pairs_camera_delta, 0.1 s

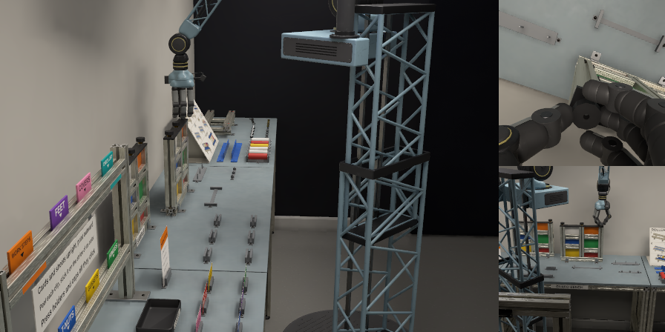R -274 -217 2545, 0 96 28, 24 27 -93, 24, tips 0 -20 174, 30 9 173, 0 27 179, -30 10 173. Base. Camera 1621, 1 -96 -28

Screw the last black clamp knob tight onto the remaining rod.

position x=+2 y=+0 z=-2 rotation rx=+0.4 ry=+24.5 rz=+7.2 grip=-15 thumb thumb_x=+0 thumb_y=+25 thumb_z=-12 index index_x=+0 index_y=-2 index_z=-1 middle middle_x=+0 middle_y=-26 middle_z=-8 ring ring_x=+0 ring_y=-4 ring_z=-1 | base forward=+0 left=+0 turn_left=+0.0
